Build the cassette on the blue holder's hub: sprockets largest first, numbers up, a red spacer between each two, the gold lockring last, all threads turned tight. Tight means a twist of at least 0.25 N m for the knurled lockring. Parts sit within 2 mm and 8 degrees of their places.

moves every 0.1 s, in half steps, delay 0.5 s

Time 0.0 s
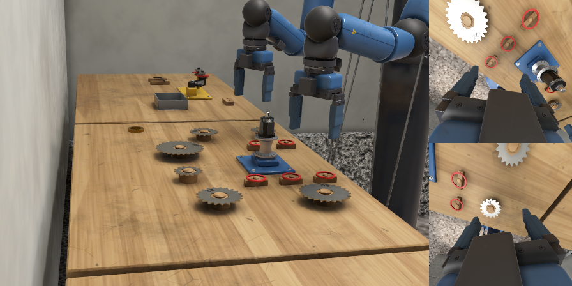C516 R532578644500600500430500572094e580544702 L559578553500600500430500572094e622529601

hold
B502503497
B506510490
B511519479
B517528469
B523536461
B527542454
B531547448
B534551443
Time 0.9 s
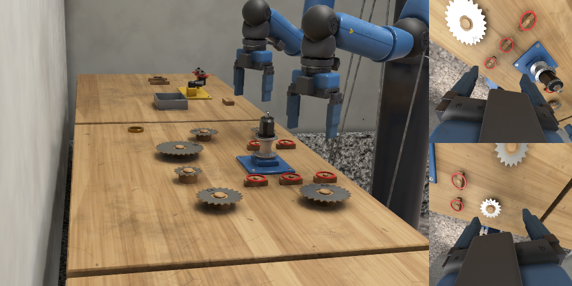C516 R531578644500600500432500573094e581544701 L557577552500600500432500573094e621529600

B535553441
B535553440
B535552441
B533550443
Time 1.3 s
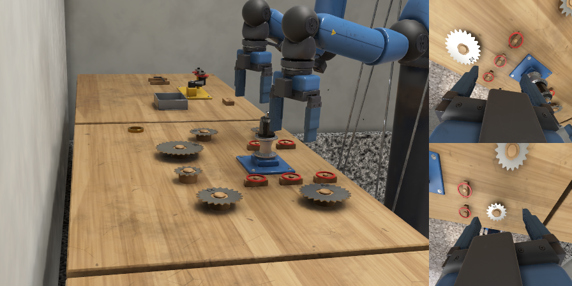C516 R531578638500600500442500581094e587544690 L544578544500600500442500581094e615529585

B531547447
B527542454
B522535461
B517527470
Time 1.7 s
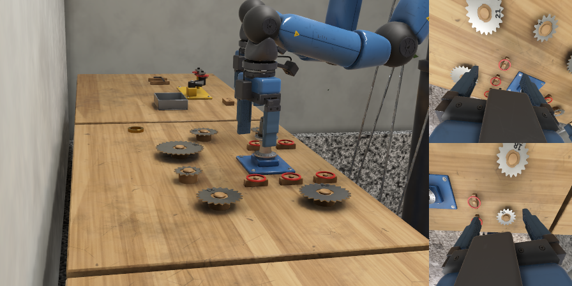C516 R528578629500600500460500592094e594544667 L521578534500600500460500592094e597529558

B511519479
B506510489
hold
hold
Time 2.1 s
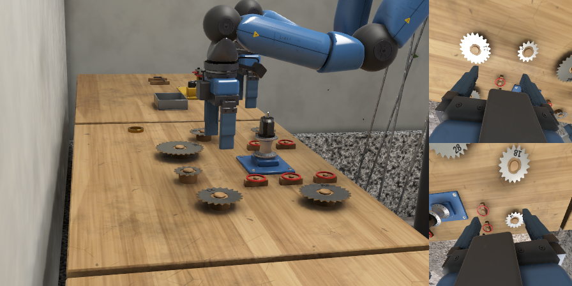C516 R524578624500600500474500597094e595544651 L504578530500600500474500597094e582529543

hold
hold
hold
hold
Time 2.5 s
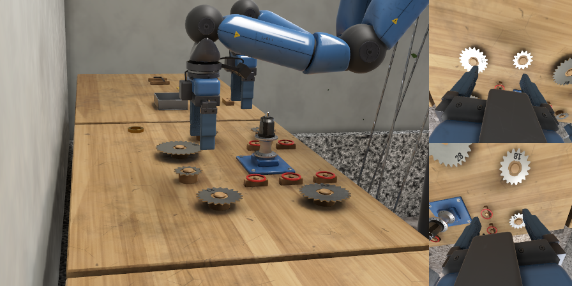C516 R523578622500600500478500598094e595544647 L499578530500600500478500598094e578529539

R500494498 L500496498 B500500500
R500482502e500482500 L500482502e500482500
R502470502e500466500 L500468504e500466500
R502468502e502464500 L502466502e500464500
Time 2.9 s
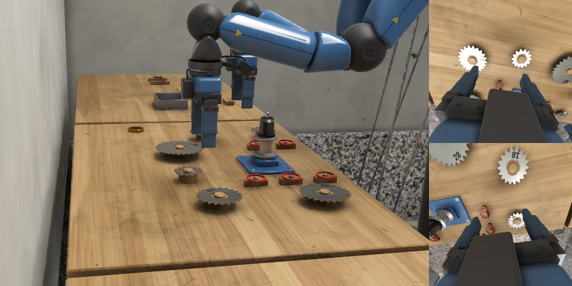C516 R523578624500600500478500598094e595544647 L499578531500600500478500597094e578529540

R502478500e502476500 L502478500e502478500
L500492498
hold
hold
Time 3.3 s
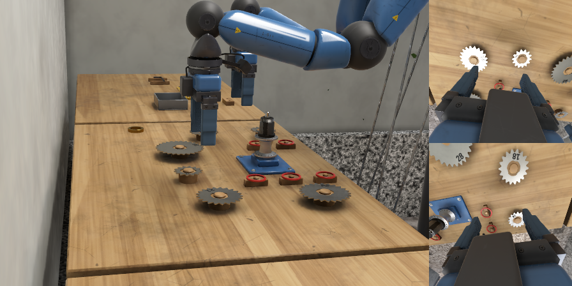C516 R523575623500600500478500598094e595543647 L499575531500600500478500597094e578528540

hold
hold
R492496497500490502500 L500494516500512500500
R479492491500476504500 L498492536500528500478
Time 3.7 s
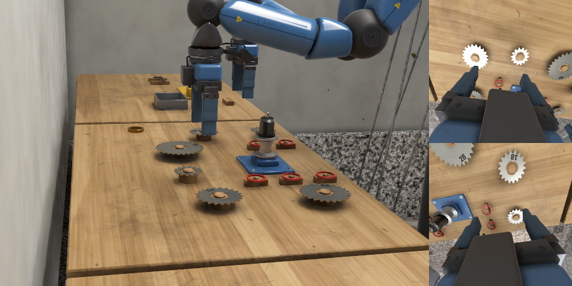C516 R523571623500600500478500598094e595538647 L499571531500600500478500597094e578523540

R463492486500458504500 L491494559500546500500
R450494482500442502478 L486500581500562500500
R434496476500428498500 L484522597500576500500
R425498473502418498500 L485546607500584500500
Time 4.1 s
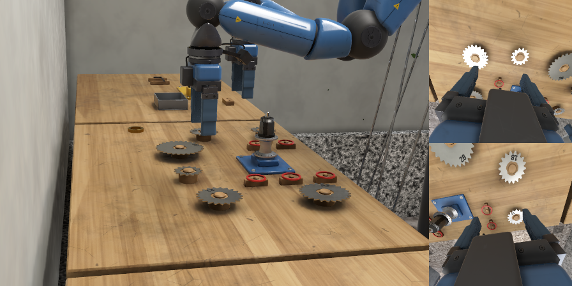C516 R523571623500600500477500597094e595538647 L499571531500600500479500598094e578523540

R419500470502408498500 L485564607500582500500
R417502468502404498500 L486572599502576500500
R417514466500404500500 L490568581502566500500
R419534466500406502500 L492556564502552502500
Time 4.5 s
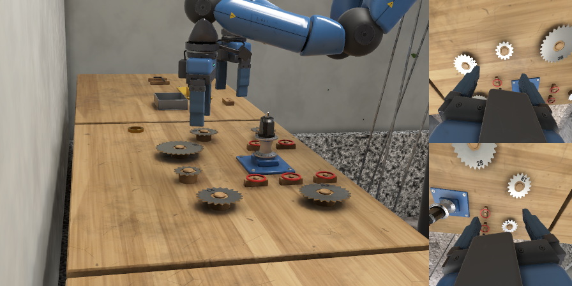C516 R512570619499600499437500578090e584536644 L496572549500600500527500596074e576521547

R425558471500414502500 L493538537502528502500
R433574474500422502500 L498522516500510502500
R448576478500436502500 L500510504500504500500
R462566483500452502500
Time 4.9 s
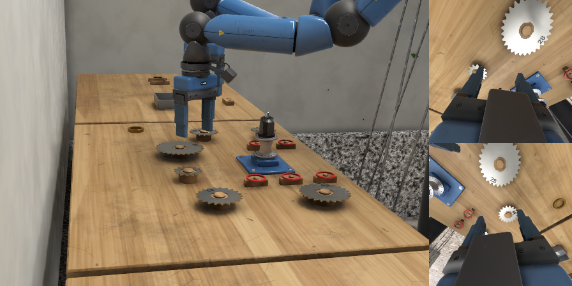C516 R493571612501600500401500516072e567529637 L494587571501600500576499565072e571517556

R477546491498474502500 L500498498
R492526497498490502500
R500512500
hold
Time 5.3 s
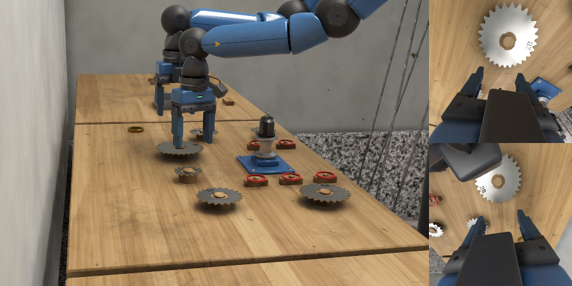C516 R479584606501600501407501463072e556522633 L493593576500600500584500553072e569514559

R502500500500500500500
hold
hold
R500508500 L502508500
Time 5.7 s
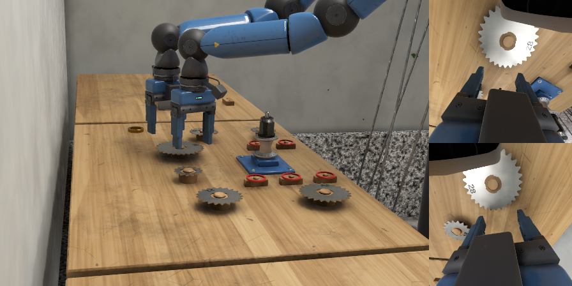C516 R475593604500600500415500447072e548515631 L493593576500600500585500553072e568514559

R502518500 L506518503500498502500
R502524500 L504524502
R502526500 L502526500500500500500
R500520500 L500520500
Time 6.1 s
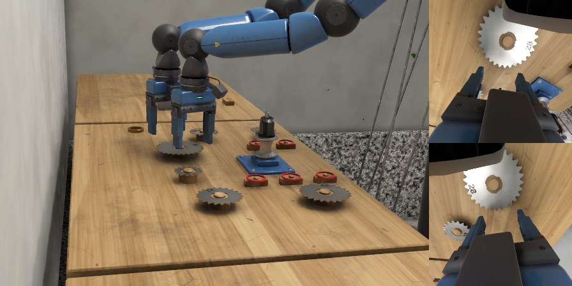C516 R475593604500600500415500447072e548515631 L493593576500600500585500553072e568514559

R500512500502500502495 L500514500500500500495
R502506496 L498506504
R507502493500498500500 L495498507
R507498491 L495498509
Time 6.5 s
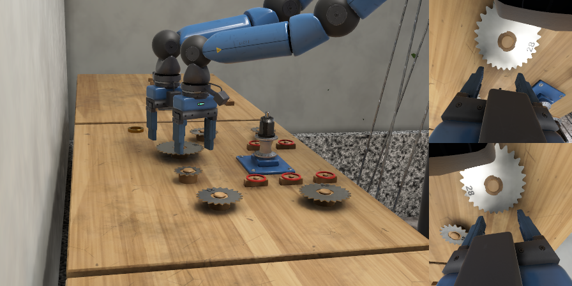C516 R475598605500600500415500447072e546514630 L493598576500600500584500554072e567513560

R507498493 L497500510
R505500495 L495498507
R505500493 L495498509
R505500491
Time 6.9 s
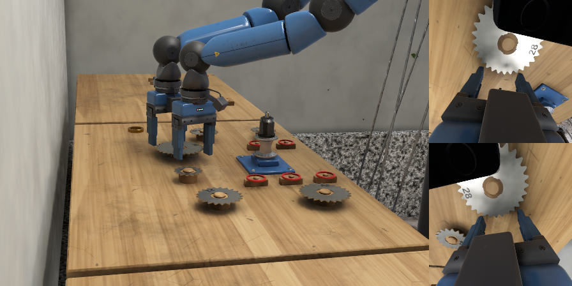C516 R476600604500600500416500446072e546514629 L493600577500600500584500554068e565511560

hold
hold
R507488493 L495484507
R509472491496502498500 L497468508
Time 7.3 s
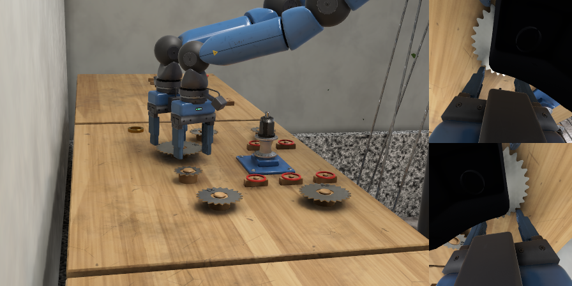C516 R476600603499600501416500446068e547514629 L493600578500600499584500554068e563508561

R522452488498504498500 L508448503504504502500
R536438486498506498500 L520434500504506502500
R553432482496508500500 L537428494504508502500
R569432476496510500500 L552428488504512502500
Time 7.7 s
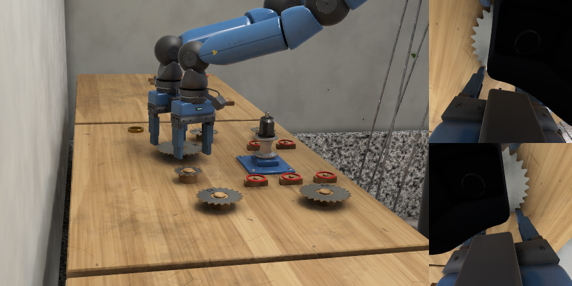C516 R476600603499600502416500446068e547514629 L493600578501600499584500554068e563508561

R584432474496514498500 L562428483502514502500
R602434470496516498500 L579430479502518502500
R619438464496520500500 L594436475504520502500
R628452461496520502500 L602450472503522504500
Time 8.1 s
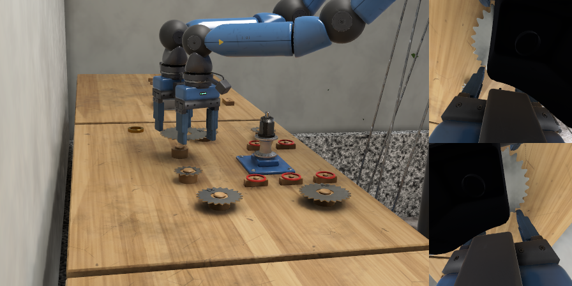C516 R482587602499600501414500450068e557522631 L498587576500600499586500551068e575520558

R630468461496520502500 L604466472502522504500
R615486466496518500500 L591486477502520502500
R592500471494514499500 L572500485502518502500
R561516477494510497500 L547516492502512498500
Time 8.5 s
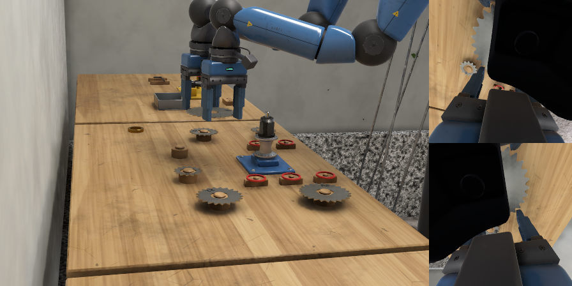C516 R503573597498600501408498461069e573531634 L515573569499600499592501540068e592530553

R534528482497506494500 L526526499505508495500
R516524486497502494500 L509524505
R505516489497500496500 L501518508504502497500
hold
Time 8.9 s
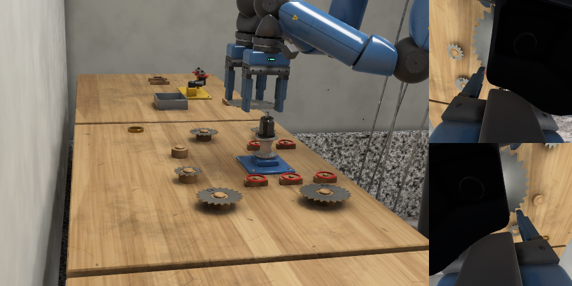C516 R525569592496600502404496473069e586535637 L533569563497600498596504528068e607536550

hold
hold
R501498490
hold
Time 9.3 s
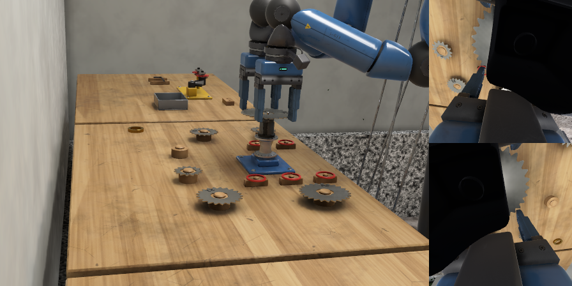C516 R532575590499600502403500478069e591537639 L539574561500600498597501524068e615537548

hold
hold
R503498492496502500500 L499500512504504500500
R506500497494504499500 L500502514504506500500
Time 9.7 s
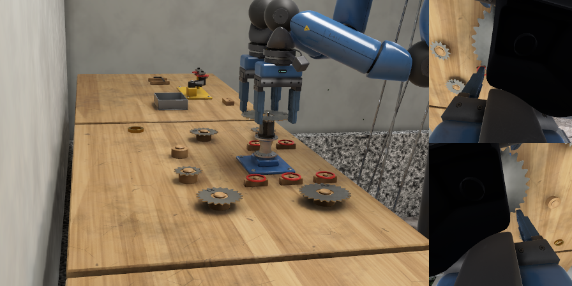C516 R532575590499600502403500478069e591537639 L539575561500600498597500524068e615537548

R507504495494502499500 L500504514
R503506492 L501506512
R501506490 L499506510
R499506490 L499506510
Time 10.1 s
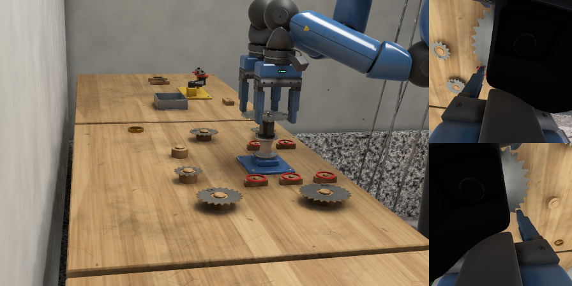C516 R532575591500600502402500478069e592537639 L539575561500600498597500523068e615537548

R501508490 L499508510
R501508490496500500500 L499508510
R501506490 L499508510
R499506490 L499506510
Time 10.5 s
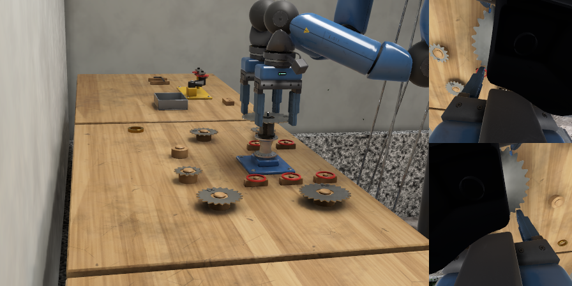C516 R533577591500600502402500479069e593537640 L539577562500600498598500522068e615537548

R499506490 L499506510
R501506490 L499508510
R501506490 L499508510
R501506490 L499508510
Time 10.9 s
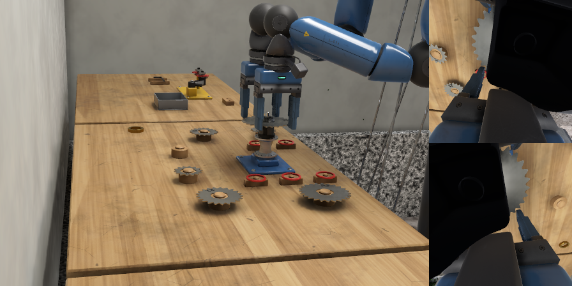C516 R533579591500600502402500480069e593537640 L539579562501600498598500522068e616537548

R499506490 L499508510
R499506490 L499508510
R501506490 L499508510
R501508490 L499508510
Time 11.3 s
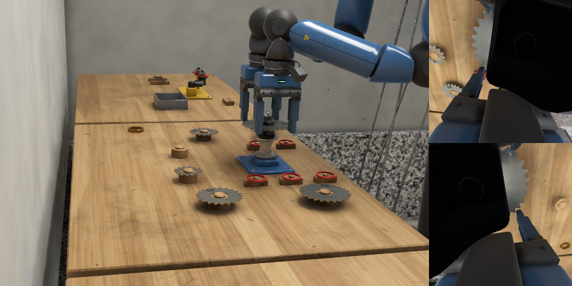C516 R533581591500600502402500479069e593537641 L539581562501600498598500522068e616537548

R501508490 L499508510
R501506490 L499506510
R501504490 L499504510
hold
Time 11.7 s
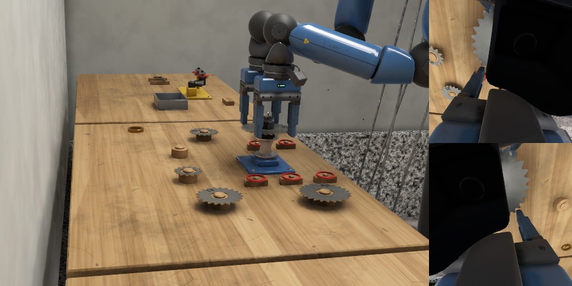C516 R533583591500600502402500479069e593537641 L539583562500600498598500522068e617537548

hold
R499498492496500500513 L499498506504502500513
R498498496 L500498504
R498498500 L500498500
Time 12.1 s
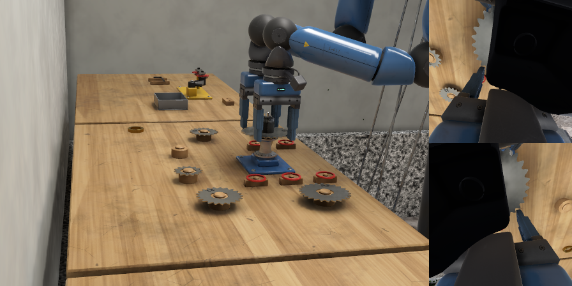C516 R533585591500600502402500479069e594537641 L539585562501600498598500522068e617538548

R498498504 L503498494
R497498508 L503500490
R499496512 L505500489500498500500
R495484526 L511496489500486500500
R491470543 L521492490500472500500
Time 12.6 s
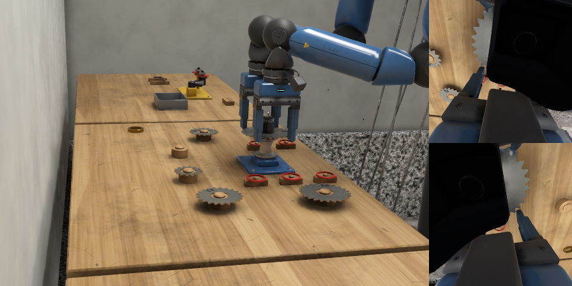C516 R533585591500600501402500479068e594537641 L539585562500600499598500521081e617538548

R486456565 L538492488500450500500
R482450582 L552494484500432500477
R482472582 L561496481500418502500
R483496573 L567500478500410500500
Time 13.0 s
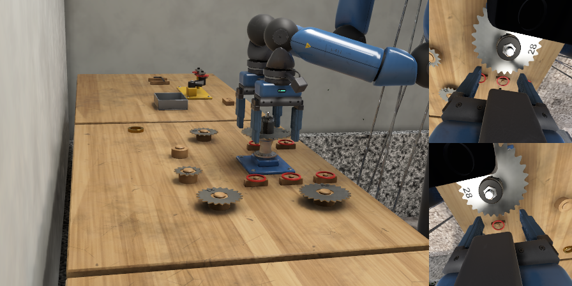C516 R532585593500600500402500479082e594537642 L540585560500600500598500521081e618538547

R488510549 L567510476500410500500
R495514524 L561522477500416500500
L551534482500430500500
R500502500 L538540486500446500500
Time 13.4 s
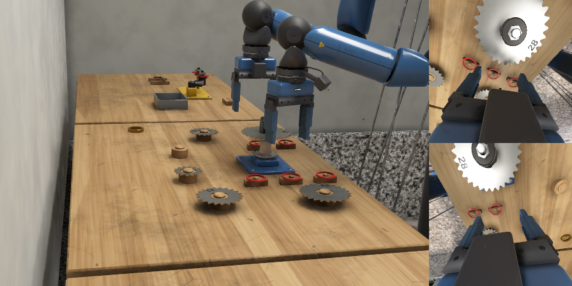C516 R529576606500600500402500479082e596538645 L547584557500600500584500555081e626538546

L523534493500468500500
L508522497500488500500
L502510500
hold
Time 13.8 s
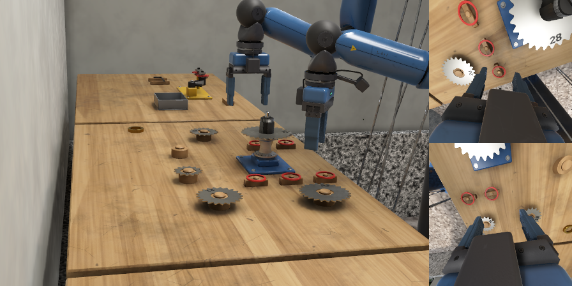C516 R527577618500600500402500479082e598538648 L563587552499600500524500597058e644537544

hold
R500500500
hold
hold
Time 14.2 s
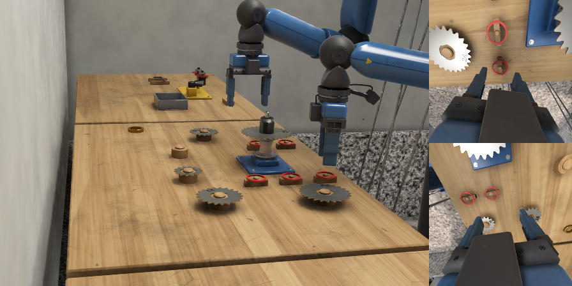C516 R527577618500600500402500480082e598538648 L568593550499600500504500600058e648536544

L500506500
L498514498
L498520498
L498522498
L500522498
L500520500
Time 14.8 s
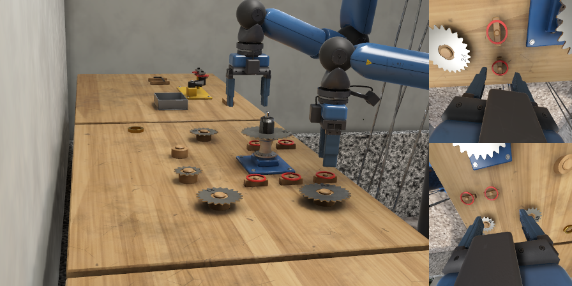C516 R527577618500600500402500479082e598538648 L568594550499600500504500600058e648536544

L500514500
L500506500
L500502500
L500500500500500498470
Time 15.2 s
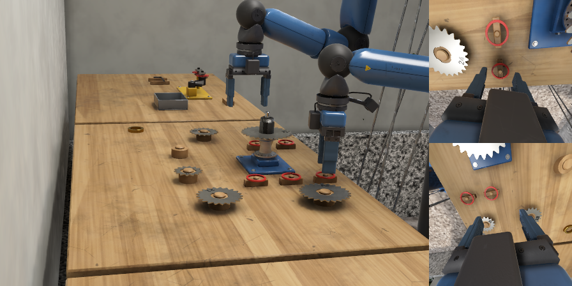C516 R526577618500600500402500480082e598538648 L567597550500600500504500600058e647536544

hold
hold
hold
hold
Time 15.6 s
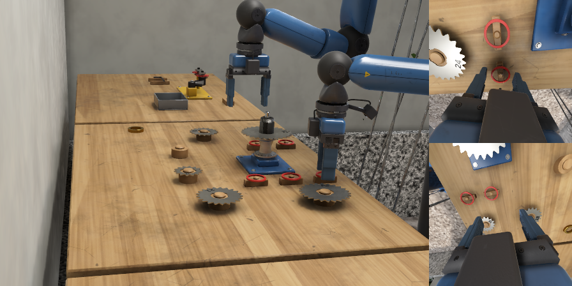C516 R527577618500600500402500480082e598538648 L567601550500600500504500600058e647536544

hold
hold
hold
hold
